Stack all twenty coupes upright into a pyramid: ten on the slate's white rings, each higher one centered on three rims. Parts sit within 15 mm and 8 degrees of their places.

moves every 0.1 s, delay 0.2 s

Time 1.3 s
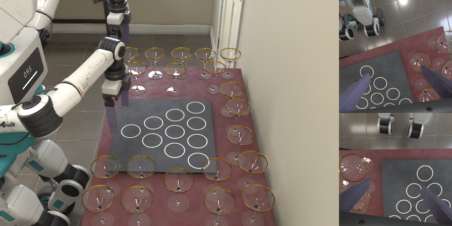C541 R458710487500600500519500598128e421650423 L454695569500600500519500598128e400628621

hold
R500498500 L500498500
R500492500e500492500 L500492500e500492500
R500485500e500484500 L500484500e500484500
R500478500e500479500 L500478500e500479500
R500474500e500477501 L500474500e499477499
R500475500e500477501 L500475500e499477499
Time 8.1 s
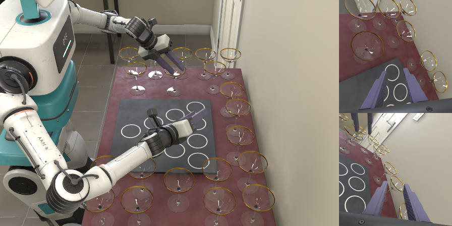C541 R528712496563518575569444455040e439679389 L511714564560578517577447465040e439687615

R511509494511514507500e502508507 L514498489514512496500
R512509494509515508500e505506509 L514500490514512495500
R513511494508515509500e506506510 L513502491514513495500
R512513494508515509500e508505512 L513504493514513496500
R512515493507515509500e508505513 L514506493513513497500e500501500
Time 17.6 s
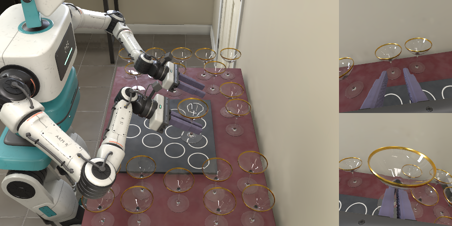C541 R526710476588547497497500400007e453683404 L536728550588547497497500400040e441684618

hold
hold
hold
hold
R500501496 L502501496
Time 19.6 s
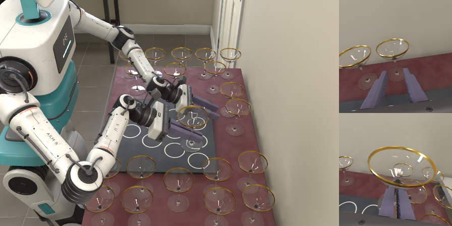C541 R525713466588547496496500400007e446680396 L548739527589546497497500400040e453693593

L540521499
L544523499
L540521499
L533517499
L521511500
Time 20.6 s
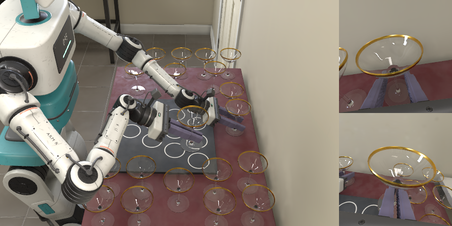C541 R525713466588547496496500400007e446680396 L575753526588547497497501400040e461692570

hold
hold
hold
hold
hold
L499499500
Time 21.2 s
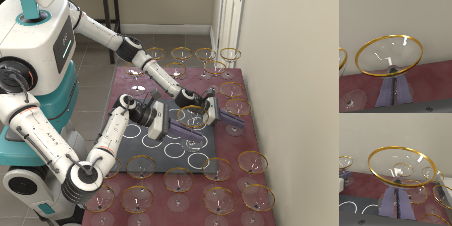C541 R525713466588547496496500400007e446680396 L575753526588547497497501400007e461692570

L499495500
L499489500
L497482498499501500500
L493477496499502500500
L485476491500503500500
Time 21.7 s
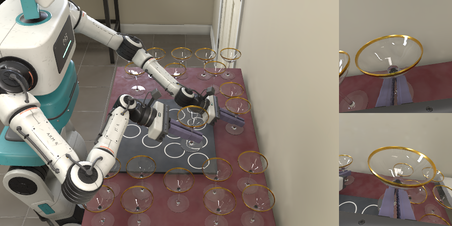C541 R526713466588547497496500400007e446680396 L574749526588547497496500400007e461691574

L476480487500504500500
L467487482500507500500
L460493478500508500500
L455498476500508500500
L454502475500509500500
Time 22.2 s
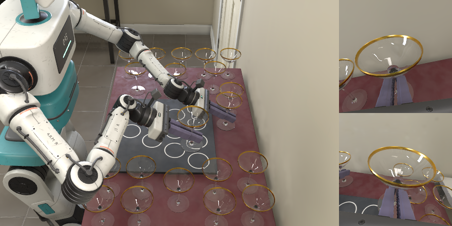C541 R526713466588547497496500400007e446680396 L559740518587547488486500401007e458691586

L459504478500508500500
L465505481500507500500
L472504484500506500500
L480502489500504500500
L489502494500502500500
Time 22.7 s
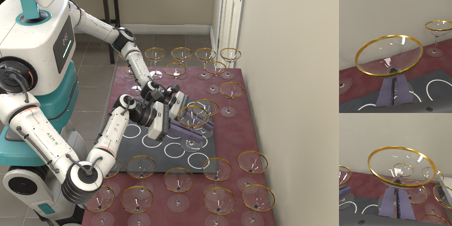C541 R525713466588547496496500400007e446680396 L538741507585547476473500404007e453694591

hold
hold
hold
L500503500
L501508500
L501512500
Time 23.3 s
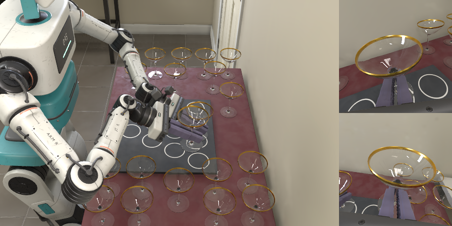C541 R525713466588547496496500400007e446680396 L535743506584547475471500404007e452695592

L500513500
L499512500
L500510500
L500507499
L500505500500500500533
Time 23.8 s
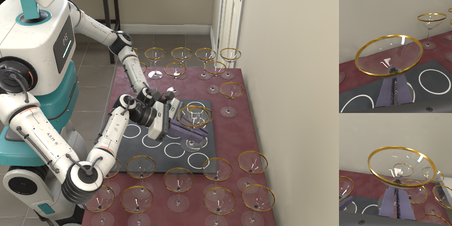C541 R525713466588547496496500400007e446680396 L536749506584547475471500404007e450698590

L500502500
hold
hold
hold
hold
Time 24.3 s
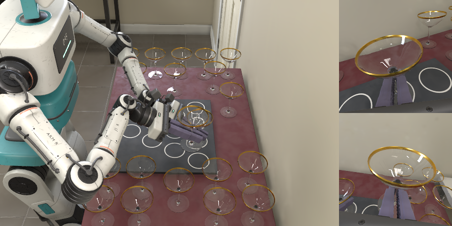C541 R525713466588547496496500400007e446680396 L536750506584547474471500404023e450698589

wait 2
R500500500 L499500501
R500502501 L495498502
R501506503 L490495503
R501510505501501500500 L484491504
R502513506501502500500 L479489506
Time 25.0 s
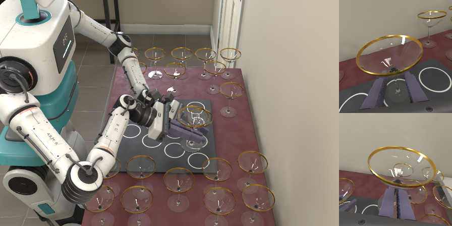C541 R526713466588547496496500400007e446681396 L534750506584547475471500404040e449698591

R502518508500502500500 L476488509500499500500
R503521509500502500500 L478488513
R504526511500502500500 L486493516500497500500e493496515
R504529512500503500500 L495499520500495500500e494497511
R504529512500503500500 L505501526500494500500e495496510
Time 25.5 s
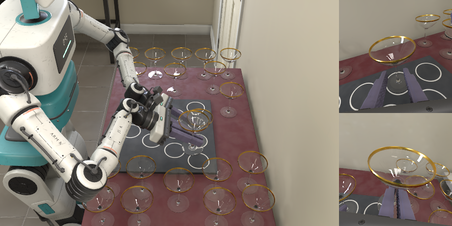C541 R527723470588547494492501400007e447687403 L523744512585547476472500404040e445697599

R504527511500502500500 L513501532500493500500e496495511
R503524508 L521498537500491499500e498493511
R502521505 L525496542500490500500
R501516503500500500500 L527494544500490500500
R500513502 L528493544500490500500
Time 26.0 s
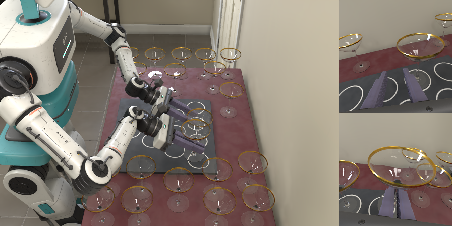C541 R530738476588547490489500401007e448694412 L530743528587547488486500401040e444693605

L525493541500491500500
R500501500 L522493535500492500500
R500500500 L517495526500494500500
L512496518500495500500
L506498510
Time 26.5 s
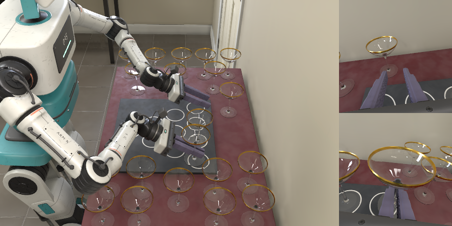C541 R530742476588547490488500401007e447695413 L543740550588547502502500400040e444689609

hold
hold
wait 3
L499500499
hold
hold
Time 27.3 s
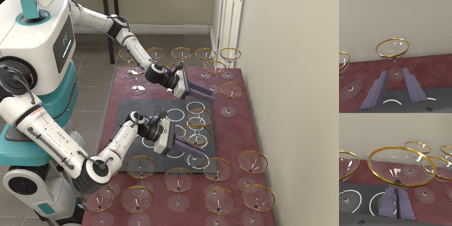C541 R530742476588547490488500401007e447695413 L546739553588547505506500400040e445688609

hold
R504504505 L514508501
R509508509 L529516503
R510512510 L540521504
R509513509 L544523504
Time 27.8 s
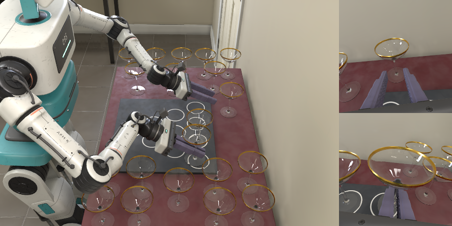C541 R532744478588547490488500401007e448696416 L552743553588547505506500400040e447689606

R505513507 L540520503
R503511504 L532517503
R501507502 L522510502
R500504501 L512506501
L505502501
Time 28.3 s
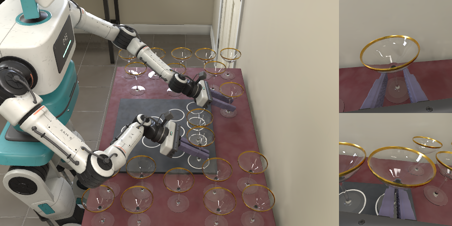C541 R535750481588547490488500401007e448698421 L571753554588547505506500400040e455692591

R500500500
hold
R500500500500501500533 L500500499500500500460
R500500500
L500500500
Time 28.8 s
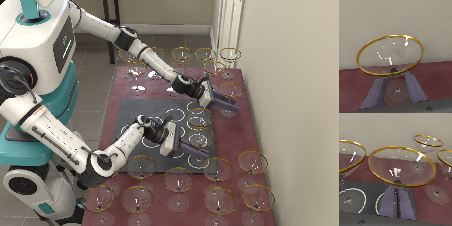C541 R535751481588547490488500401007e448698422 L572753555588547505505500400040e455692590

hold
hold
hold
R499499500
R495497500 L500496500
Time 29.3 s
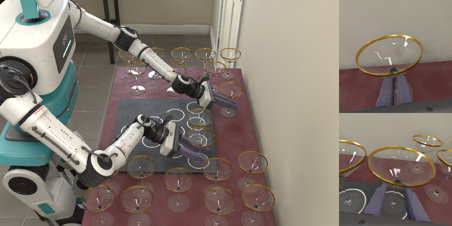C541 R535751481588547489488500401040e448698422 L572753555588547505505500400007e455692590

R490494501 L500491500
R483491502 L500483500
R476487502 L499478499
R468483504499499500500 L497476497500501500500
R463481505499497500500 L495477496500502499500
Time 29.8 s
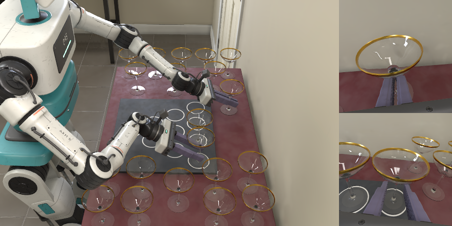C541 R528747482588547489488501401040e447698419 L572747554588547505505500400007e456689593

R462479506500495500500e496497486 L493485494500504499500
R465477506500493500500 L491495492500504500500
R473473503500490500500 L491503491500504500500
R482470498500489500500 L491506492500504500500
R489470488500488499500 L494504494500503500500
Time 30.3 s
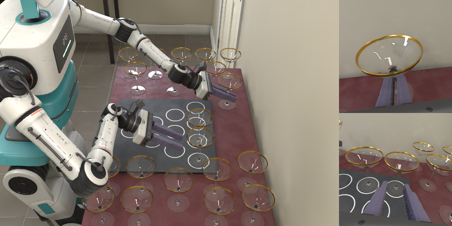C541 R509734485588547500500500400040e444696411 L568741551588547499499500400007e454687599

R492472477500488499500
R494473467500487500500
R495474462500487500500 L500500500
R496478463500488500500
R497482468500490500500
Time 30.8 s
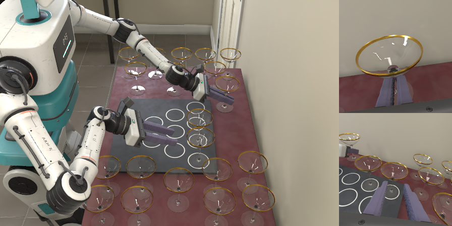C541 R504719472586547521523500403040e434678384 L566742549588547497497500400007e453687599

R498486474500493500500
R499490481500495500500
R500495490500497500500
R500498497
hold
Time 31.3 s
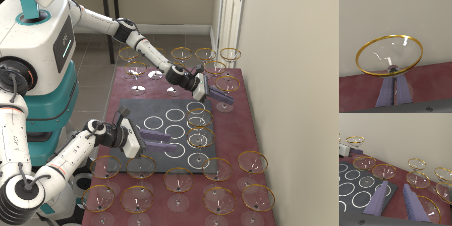C541 R502712460582547532536500407040e419663371 L566742549588547497497500400007e453687599

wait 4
L500499500
hold
hold
hold
B496500500
B485500500
B470500501
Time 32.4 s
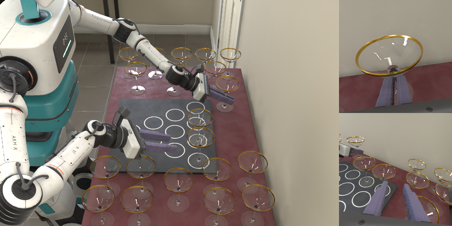C541 R502712460582547531536500407040e418663371 L566742549588547497497500400007e453687599

R498498500 L498497500 B457500501
B447500501
B443500501
B444500501
B449500501
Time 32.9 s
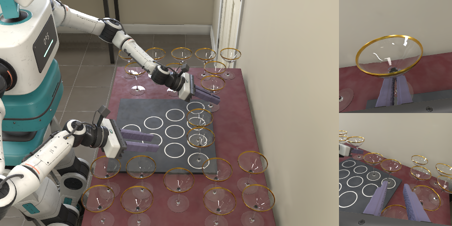C541 R482712461582547532536500407040e395663372 L545742551588547497497500400007e429687600

B459500501
B472500501
B487500500
hold
hold
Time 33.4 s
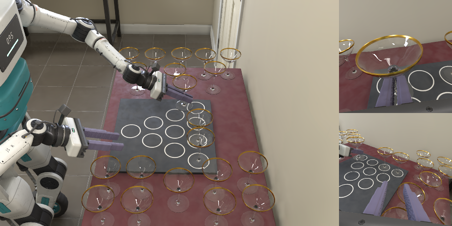C541 R459712462582547532536500407040e376663372 L522742552589546498497500400007e409687601

hold
hold
hold
hold
R497502504500499500500 L502500497500501500500
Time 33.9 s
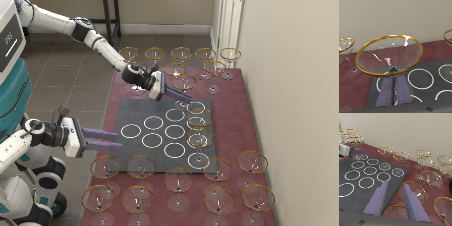C541 R459712462582547532536500407040e376663372 L523742552588547498497500400007e410687601

R492505509 L505499493
R486509515500498500500 L509499487500502500500
R480513520500497500500 L513499483500503500500
R473519524500496500500 L515499481500504500500
R467523525500495500500 L515499480500505500500
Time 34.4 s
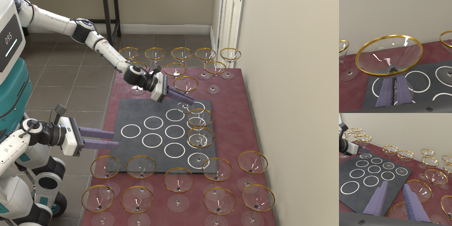C541 R454716468581547534539500408040e378667374 L527742547588547495494500400007e413687597

R464525518500496500500 L513499482500504500500
R464526509 L509499486500503500500
R468525498500500500500 L505499493
R473523486500503500500
R478521472500507500500 L499500500
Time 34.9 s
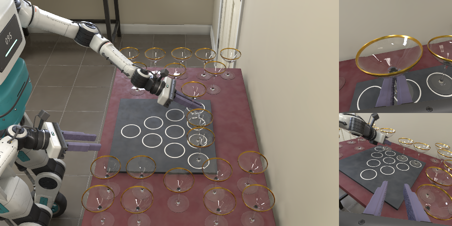C541 R435729475580547538543500410040e374678377 L532742539588547489488500401007e417686589

R481518461500510500500
R486515454500512500500
R490512451500515500500 L500500500
R494508453500517500500e489490493
R497504457500517500500e494494497
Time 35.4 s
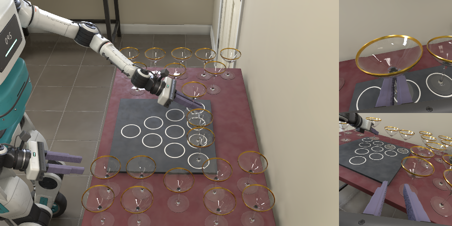C541 R426738454586547522525500403040e362674372 L532742539588547489488500401007e417686589

R501502460500517500500e497496498
R503501463500517500500
R505500466499517500500
R506500469499516500500
R505499475500512500500
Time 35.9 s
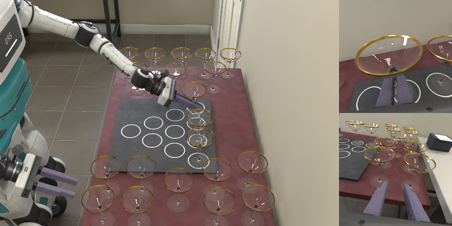C541 R426740433588547494493500400040e360672371 L532742539588547489488500401007e417686589

R504499482500509500500
R502500491
R501500498
hold
hold
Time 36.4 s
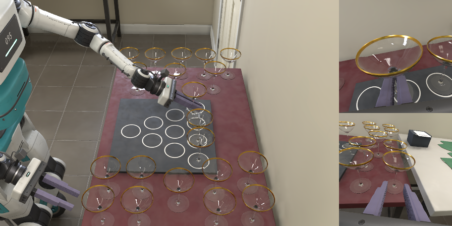C541 R427739425587547482480500402040e360672372 L532742539588547489488500401007e417686589

hold
hold
L501500500
R501500500
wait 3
R513507498 L503504495
R528515495 L507508490
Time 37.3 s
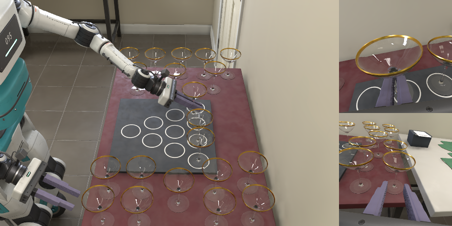C541 R428739425587547482480500402040e360672372 L533742539588547489488500401007e417686589

R539521492500501500500 L508512488
R543523491 L507513489
R539521493 L505512493
R531517494 L503510496
R520511496e510502503 L501507498
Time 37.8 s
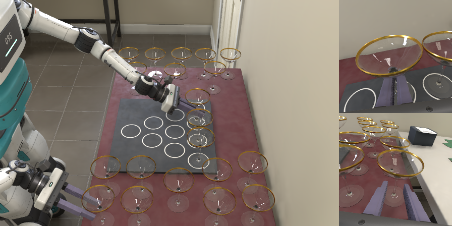C541 R447750421587546481479500402040e367677375 L536748533588547489488500401007e419688579

R511506498 L500504500
R504503499
hold
hold
R500500500500500500460 L500500500500500500533
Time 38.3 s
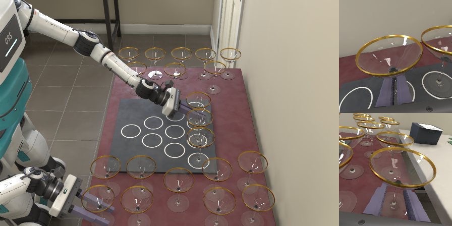C541 R453753420586547481479500402040e370679376 L536750533588547489488500401007e418689577

hold
hold
hold
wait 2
R500499500 L499500500
R499495500 L495498501
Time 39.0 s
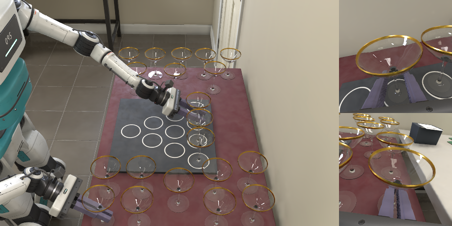C541 R453753420586547481479500402007e370679376 L536750533588547489488500401040e419689577

R497489501500499500500 L491495501
R492483505500498500500 L484492502
R486479508500497500500 L477489503
R477478513500494500500 L469488506500499500500
R470479519500492500500 L463488508
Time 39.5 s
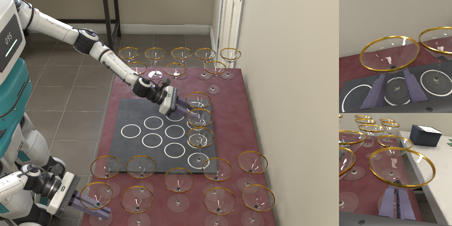C541 R451748421587547483481500402007e368675374 L531748534588547489488500401040e416689586

R465481526500489500500 L457492513500498500500
R464483533500486499500 L454496517500497500500
R467488539500484499500 L453500520500496500500
R473493544500483500500 L453502521500496500500
R481498548501483500500 L454503522500495500500
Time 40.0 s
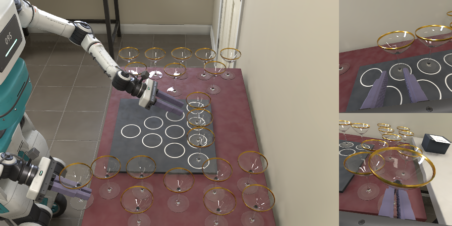C541 R434738435588547501501500400007e360669370 L509743541588547493492500400040e404691605

R490501550501483500500e511514507 L454503523500493500500
R502504551500485501500 L454503523500493500500
R514505550500487501500 L454503524500493500500
R523505547500490500500 L454503525500492500500
R530504543500494500500 L454503526500491500500
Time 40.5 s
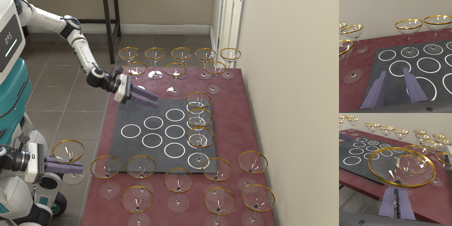C541 R429738462584547527530500405007e368679375 L483744553588547502502500400040e389691617

R535503539500497500500 L455503528501491500500
R538503536 L456502530501491500500
R540502534e535514531 L459499532500491500500e479488516
R541501532e534510532 L463496535500491500500e481484517
R541502531500501500500e531508532 L471492536500492500500e483481516
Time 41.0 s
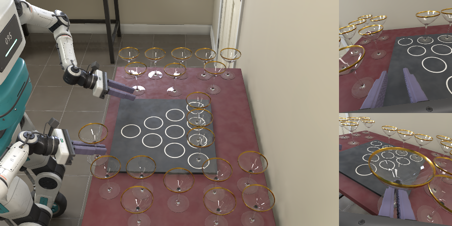C541 R447740484582547534538500408007e386690390 L459745569587547516518500402040e376688627

R542501531 L480489533500493500500e486479515
R543500530 L488489527501495499500e491481511
R543501529 L494491520501496500500e494486508
R543501529 L498495511
R543501530 L499499503500499500500
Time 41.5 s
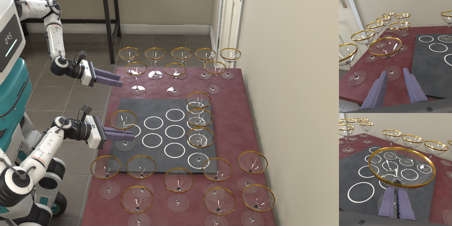C541 R471741501582547533537500407007e402693409 L447740586584547527530500405040e369677634

R543501529
R543501528501499500500
R540501526
R535501523500499500500
R527500518
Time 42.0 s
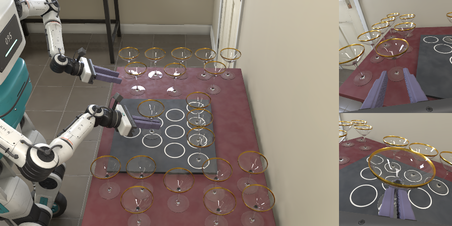C541 R495742517582547534538500407007e413691428 L447739588584547528531500405040e369677634

R519500512
R510501505
hold
R500500499
hold
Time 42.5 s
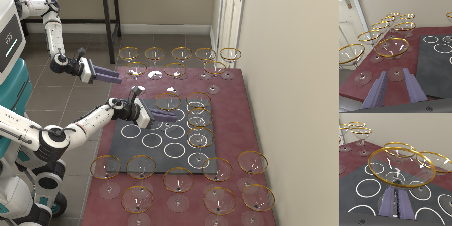C541 R506742524582547534539500408007e416689438 L447739588584547528531500405040e369677634

hold
hold
R500500499
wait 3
R506504501500499500500 L514508505
R512509502 L529516511
